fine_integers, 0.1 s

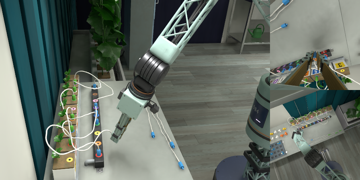R 922 232 921, 31 -20 -93, 55 84 0, 15. Base. Camera 1007 1041 1583, -16 -86 -49, -99 16 4
92196,23241,92132,7934,26603,-1465,1465,0,0,0

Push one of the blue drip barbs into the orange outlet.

93877,22334,92532,7988,24868,-2306,0,-2,3,3
